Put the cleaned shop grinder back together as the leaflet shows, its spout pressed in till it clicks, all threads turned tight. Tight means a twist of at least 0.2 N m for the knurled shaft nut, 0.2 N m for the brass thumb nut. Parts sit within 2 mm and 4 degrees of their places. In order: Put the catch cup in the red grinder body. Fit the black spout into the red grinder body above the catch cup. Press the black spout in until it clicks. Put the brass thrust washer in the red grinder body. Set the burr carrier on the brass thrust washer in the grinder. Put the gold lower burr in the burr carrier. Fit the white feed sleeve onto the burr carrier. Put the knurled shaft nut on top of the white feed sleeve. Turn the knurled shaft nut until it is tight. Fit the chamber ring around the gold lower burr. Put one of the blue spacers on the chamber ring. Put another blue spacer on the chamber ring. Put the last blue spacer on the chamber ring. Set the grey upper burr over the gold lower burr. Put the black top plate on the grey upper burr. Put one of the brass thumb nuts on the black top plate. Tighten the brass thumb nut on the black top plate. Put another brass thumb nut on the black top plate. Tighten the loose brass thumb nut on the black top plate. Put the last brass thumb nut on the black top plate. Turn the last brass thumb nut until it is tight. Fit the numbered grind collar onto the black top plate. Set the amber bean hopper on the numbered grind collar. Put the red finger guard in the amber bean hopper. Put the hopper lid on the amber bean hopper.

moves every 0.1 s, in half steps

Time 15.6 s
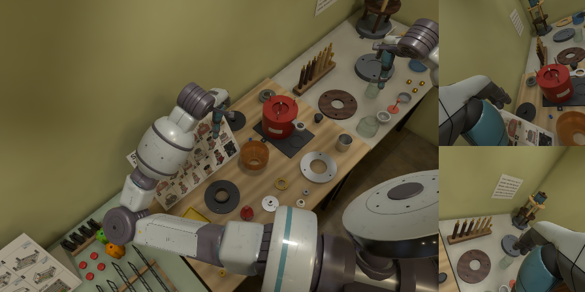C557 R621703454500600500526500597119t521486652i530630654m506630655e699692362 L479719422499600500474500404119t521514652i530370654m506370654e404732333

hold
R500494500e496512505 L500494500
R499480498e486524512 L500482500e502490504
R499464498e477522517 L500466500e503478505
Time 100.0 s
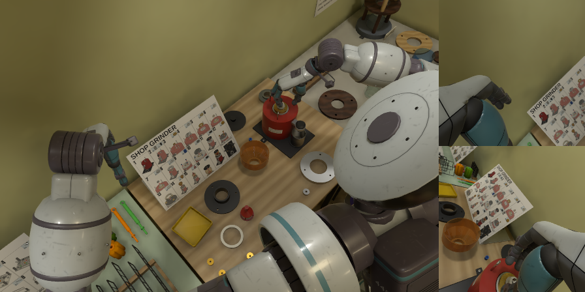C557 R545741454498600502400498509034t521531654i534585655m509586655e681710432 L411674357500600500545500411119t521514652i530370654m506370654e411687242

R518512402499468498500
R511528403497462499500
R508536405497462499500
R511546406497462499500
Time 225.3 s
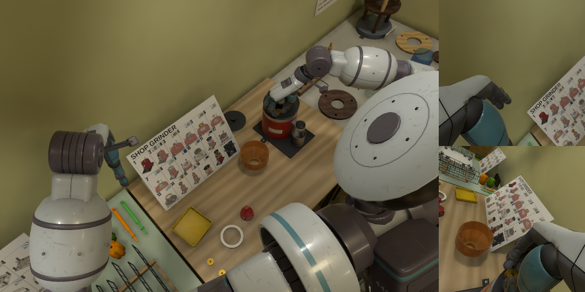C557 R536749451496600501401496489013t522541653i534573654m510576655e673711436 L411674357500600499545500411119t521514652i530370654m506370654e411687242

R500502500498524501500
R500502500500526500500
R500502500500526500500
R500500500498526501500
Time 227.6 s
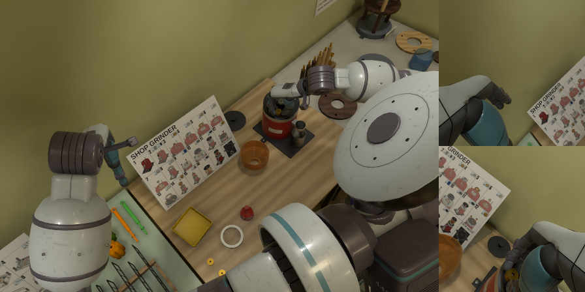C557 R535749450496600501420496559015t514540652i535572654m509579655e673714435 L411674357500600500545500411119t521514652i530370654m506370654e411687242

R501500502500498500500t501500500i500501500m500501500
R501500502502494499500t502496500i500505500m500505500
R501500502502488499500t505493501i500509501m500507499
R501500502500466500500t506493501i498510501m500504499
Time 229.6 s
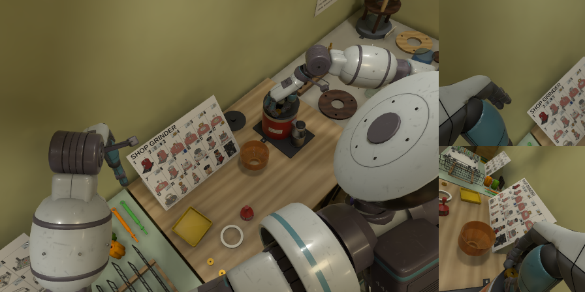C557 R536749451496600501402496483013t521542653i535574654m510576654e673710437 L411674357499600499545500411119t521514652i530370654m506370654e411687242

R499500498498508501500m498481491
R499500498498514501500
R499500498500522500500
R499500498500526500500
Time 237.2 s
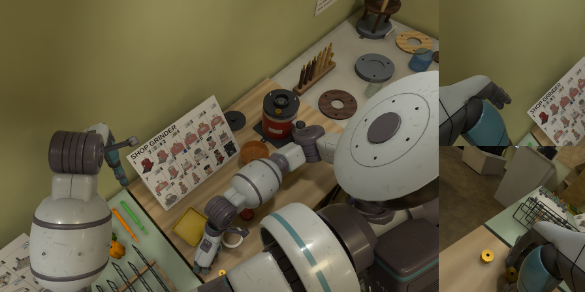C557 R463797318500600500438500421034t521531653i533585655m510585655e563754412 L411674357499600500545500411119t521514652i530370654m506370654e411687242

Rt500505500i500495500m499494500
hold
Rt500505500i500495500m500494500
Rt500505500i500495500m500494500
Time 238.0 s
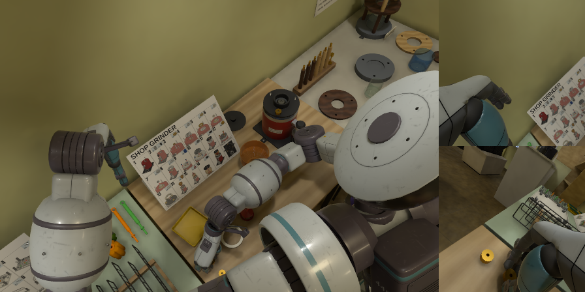C557 R463797318500600500438500421018t521536654i534575655m509573656e563754412 L411674357499600499545500411119t521514652i530370654m506370654e411687242

Rt501513496i499496498m500496497
Rt502519494i499493497m500493496
Rt502519494i499492497
R500498500i499491497m499491496
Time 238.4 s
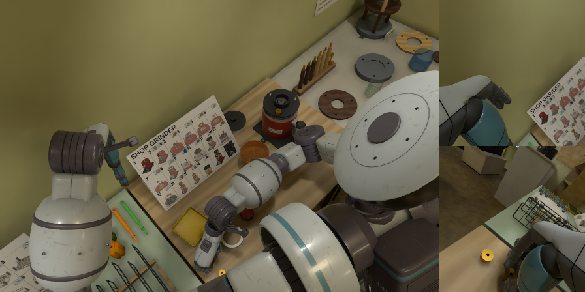C557 R463797318500600500438500421015t522538653i534575654m509573654e563754412 L411674357500600499545500411119t521514652i530370654m506370654e411687242

R499484503t501518495i498491497
R499466510t501515496i498492498m499493497
R497452529500508500500t500512497i498493498m500494498
R497444549500516500500
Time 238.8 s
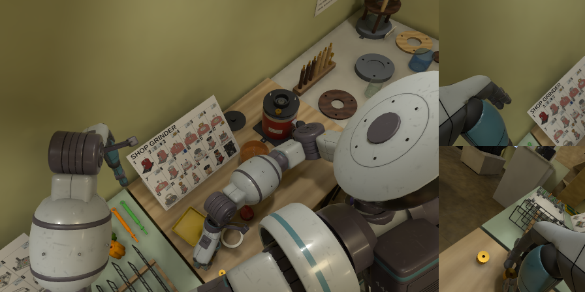C557 R462791321500600500437500423015t522539653i534576655m509573654e563752414 L411674357500600500545500411119t521514652i530370654m506370654e411687242

R501438565500526500500
R507432571500534500500t501514496i499492498
R514428572500536500500t501516495i499491497m499493496
R517426570500538500500t501518495i499490497m499492496
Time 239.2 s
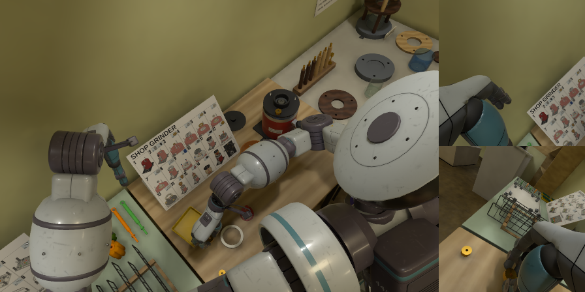C557 R464776336499600499420499439015t522539653i534575655m509572655e570748422 L411674358500600500545500411119t521514652i530370654m506370654e411687242

R522424570500538500500
R526424570502538499500e529470537
R528424569501536497500
R529426571501536497500
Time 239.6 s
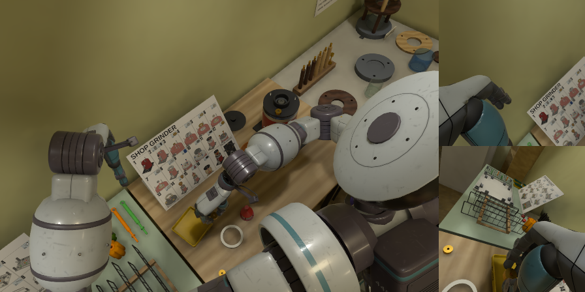C557 R469761349499600500408499461014t522539653i534575655m509572654e578743429 L411674357500600500545500411119t521514652i530370654m506370654e411687242

R533428571502538499500
R535430570502538499500
R536430571502536499500
R539432572502536499500
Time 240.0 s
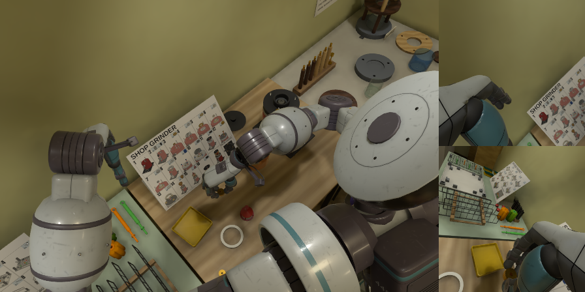C557 R478743366499600500400499492014t522539653i534575655m509572654e585737436 L411674357500600500545500411119t521514652i530370654m506370654e411687242

R543438575501538497500e535462531
R543440577501538497500e536460533
R546442577502536499500
R549448578502536499500
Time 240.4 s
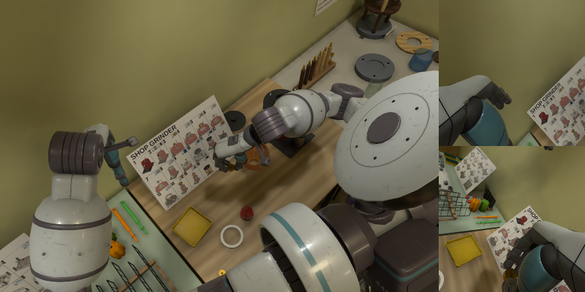C557 R486731381499600500401499517014t522539653i534575655m509572654e593729442 L411674357500600500545500411119t521514652i530370654m506370654e411687242

R550454580501538497500
R553460581501538497500e558448532
R553466583501538497500e572424541
R556472583502538499500e585410540
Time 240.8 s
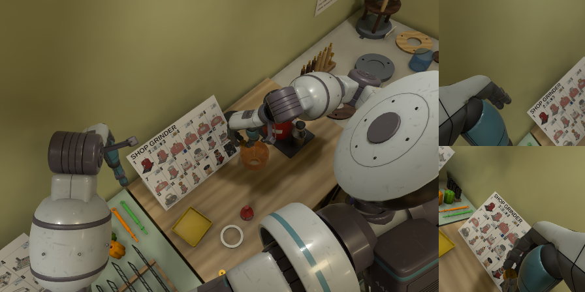C557 R499721400499600500412499547014t522539653i534575655m509572654e607718449 L411674357500600500545500411119t521514652i530370654m506370654e411687242

R559482584500536500500e586436524
R560488586499536498500e585444514
R559500584501538497500e587448510
R559504584502538499500e582466501
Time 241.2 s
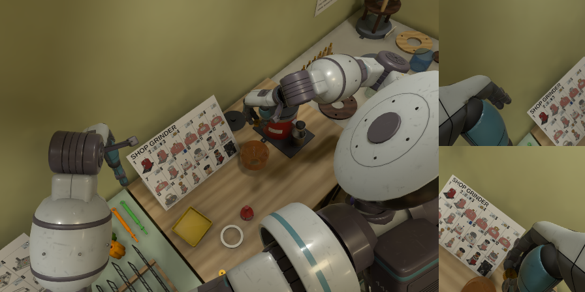C557 R513718419499600500429500570014t522539653i534575655m509572654e627705452 L411674357500600500545500411119t521514652i530370654m506370654e411687242

R561514583500538500500e578492492
R562520582500538500500
R562526582502538499500
R563534580501536497500
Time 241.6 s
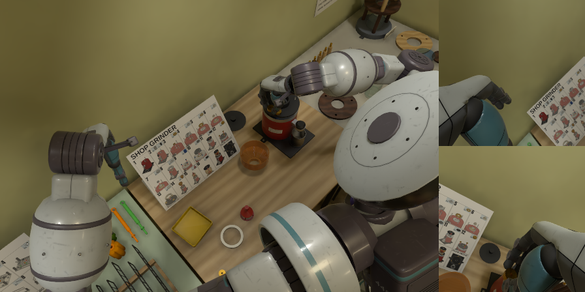C557 R525721434499600500449500586014t522539653i534575655m509572654e643705449 L411674357500600500545500411119t521514652i530370654m506370654e411687242

R561538576501536497500e563506482
R561542576502538499500e560506481
R560544574502538499500t500517495m500493498e555510480
R561548572502534499500e551514477
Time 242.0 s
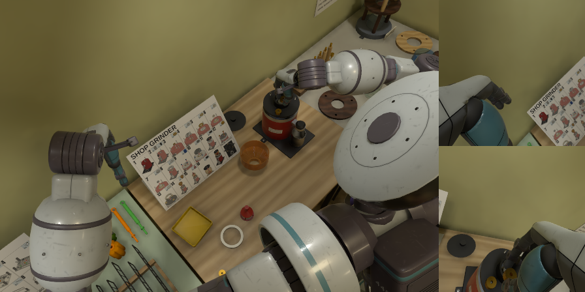C557 R541731453499600500478500598015t522539653i534575655m509572654e657707445 L411674357500600500545500411119t521514652i530370654m506370654e411687242

R559548568502528499500e553508476
R556548561502522499500e551504477
R542534548502514499500
R528526530500506500500
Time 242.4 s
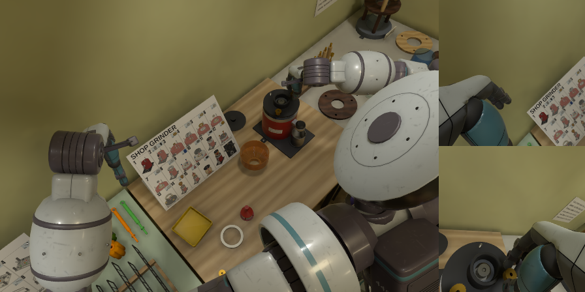C557 R552740465500600500495500600015t521539653i534575655m509573655e667708440 L411674357500600500545500411119t521514652i530370654m506370654e411687242

R513512516
R505504504502500499500t500512497i498492498m500495498
Rm500495497
Ri498492497
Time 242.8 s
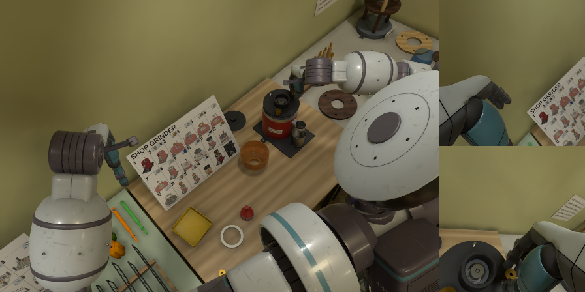C557 R554742468500600501496499600015t521538653i534575655m509573655e670708439 L411674357500600500545500411119t521514652i530370654m506370654e411687242

hold
R500504500503504501500
R502508499504508500500
R501512497504510500500
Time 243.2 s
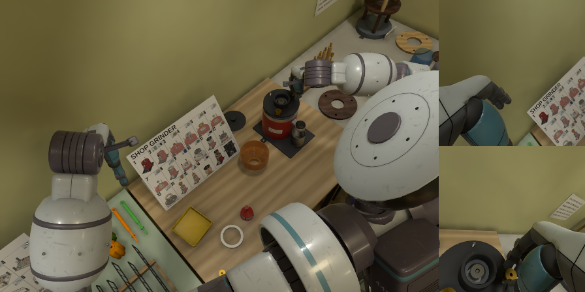C557 R555743468500600502499498600015t521538653i533575654m509573654e669709439 L411674357499600499545500411119t521514652i530370654m506370654e411687242

R501512497504508500500
R502512499
R501512502502502499500
R500514500
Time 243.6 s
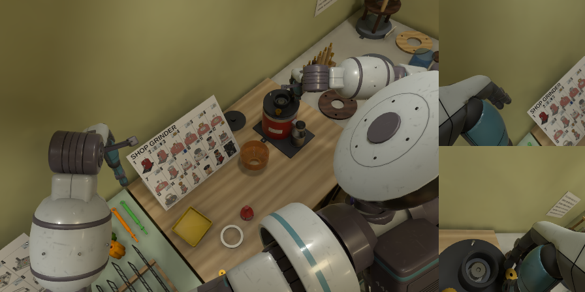C557 R555746468500600504503496600015t521538653i533575654m509573654e668711439 L411674357500600499545500411119t521514652i530370654m506370654e411687242

R500514500t502513497i499493498
hold
hold
R499500498
hold
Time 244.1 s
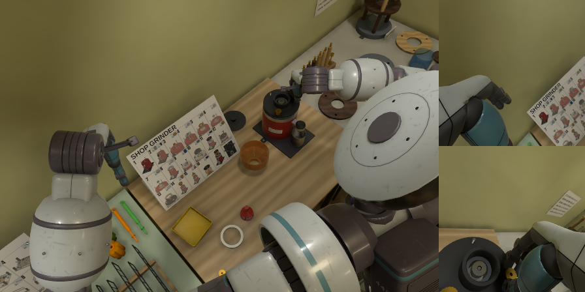C557 R555748468500600505503495600016t521538653i534576655m510574655e668712438 L411674357499600499545500411119t521514652i530370654m506370654e411687242

Rt501510497i499493498m500495498
Rt500503499i500498499m500498499
Rt500499500i500501500m500501500
hold
Rt500499500i500501500m500501500
Rt500499500i500501500m500501500
Rt500497500i500503500m500503500
Rt500495500i499506500m500508499
Rt501497500i500504500m500508499
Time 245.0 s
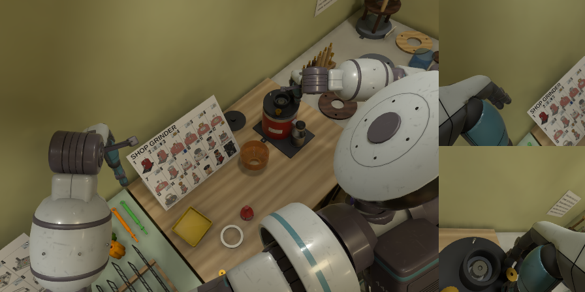C557 R555748468500600505503495600027t521534653i534582655m509581654e668712438 L411674357500600499545500411119t521514652i530370654m506370654e411687242

Ri500502500m500504500
hold
R497504499
R504506500
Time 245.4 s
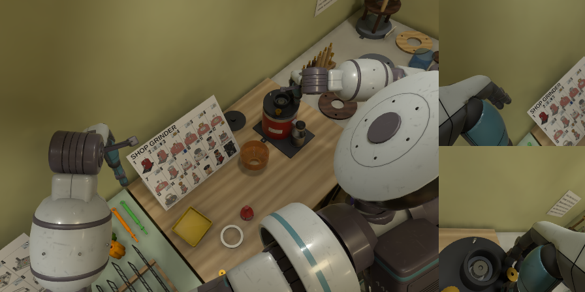C557 R554748468500600505503495600029t521533653i534582655m509583655e668712438 L411674357499600499545500411119t521514652i530370654m506370654e411687242

R540504506
R567502514e571472471
R519502524t499501500
R448500526
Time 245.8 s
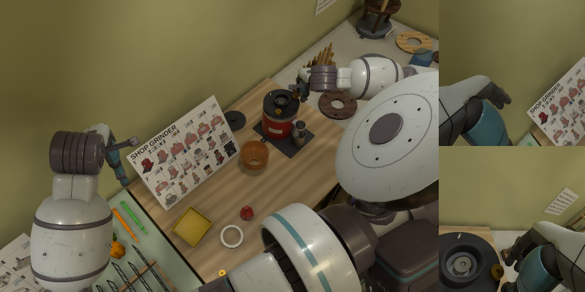C557 R560749471500600504503496600029t521534653i534582655m509583655e675709435 L412674357499600500545500411119t521514652i530370654m506370654e411687242

R408500493
R417500456t505501500e419524530
R483500448t513505500e484506504
R560500463t508502500e562488476
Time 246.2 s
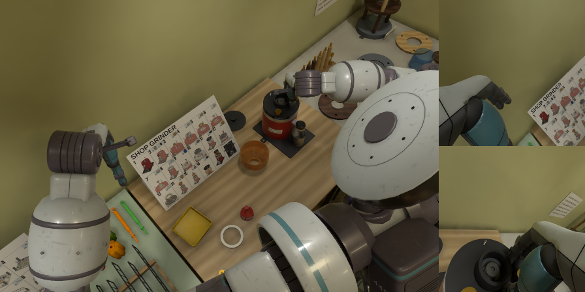C557 R551748465501600505503495600034t521534653i534586656m510590656e663713441 L410675358500600499545499411119t521514652i530370654m506370654e411687242

R591502501t505501500i499494499m499497499e594472463
R581502536t499500500m498489497
R514500547i498491498m499496499
R440502537i500498499m500499500
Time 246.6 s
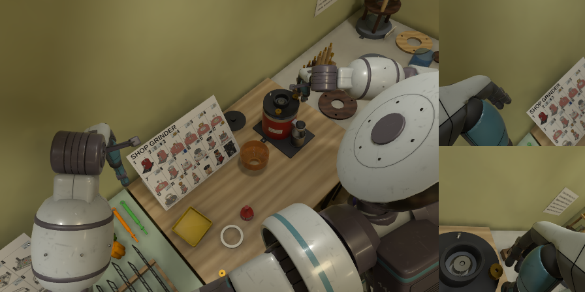C557 R560748471500600504503496600026t522534653i533581654m509581654e675709435 L413673357499600500545500411119t521514652i530370654m506370654e411687242

R404502495i500501500m500501500
R420500457e419524530
R488500448t510506500e487506505
R561500461t509501501e562486476
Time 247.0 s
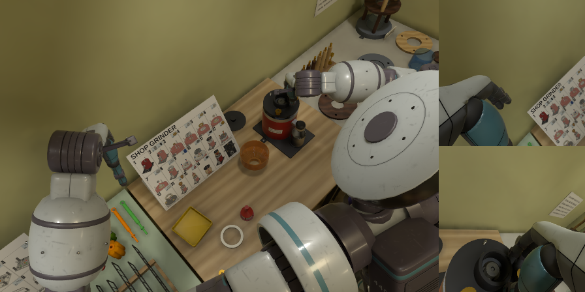C557 R551748465501600505503495600033t521534653i534586655m510590656e663714441 L410675358500600499545499411119t521514652i530370654m506370654e411687242

R591500501t506500500i500495499
R581502536t500499500m499489498
R514502547t498499500i498491498m500496499
R440500537i499498500m500499500
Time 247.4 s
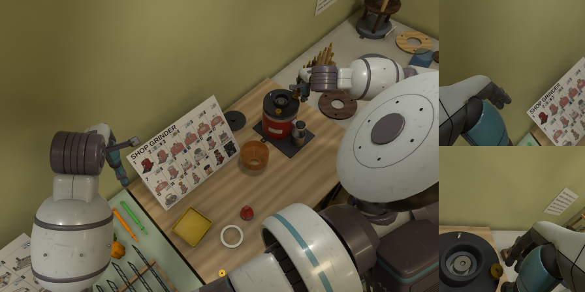C557 R560748471500600504503496600027t522534653i533581654m509581654e675710435 L412674357499600500545500411119t521514652i530370654m506370654e411687242

R405502497m500501500e408524540
R420500457e421520531
R488500448t510507500i500501500e487506505
R561500461t509501501
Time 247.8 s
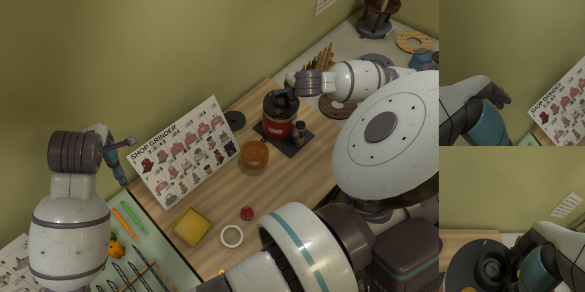C557 R551748465501600505503495600033t521534653i533586655m510590656e663713441 L410675358500600499545499411119t521514652i530370654m506370654e411687242

R591502501i500495499
R581502536t500499500m499490498
R514502547t498499500i499492499
R440502537i500498500m500499500e441510530
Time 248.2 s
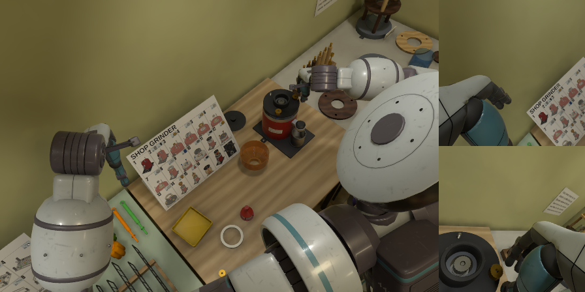C557 R560749471500600504503496600027t522534653i534581655m509582654e675710435 L413674357499600500545500411119t521514652i530370654m506370654e411687242

R407502496
R419498455i500501500m500501500
R480496442t516502502
R557500463t510503500
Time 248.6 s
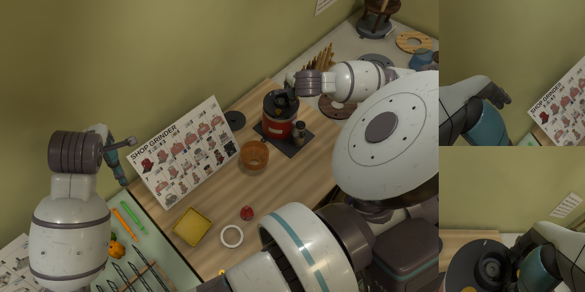C557 R551748465501600505503495600034t520534653i534587655m510590656e662714440 L410675358500600499545499411119t521514652i530370654m506370654e411687242

R591502501t506501500i500494499m500496499e596470462
R583502537t501500500m499489498
R516502546i498492498m500496499
R439502535t497500500m500499500
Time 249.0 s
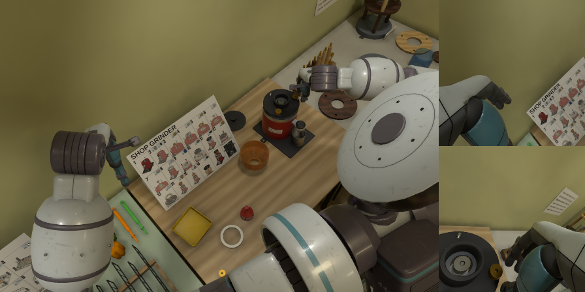C557 R560748471500600504503496600027t523534653i534581654m509581654e675710435 L413673357499600500545500411119t521514652i530370654m506370654e411687242

R404502495i500501500m500501500e408524540
R420500457t504501500i500501501
R489500449t510506500
R562500462t509501500
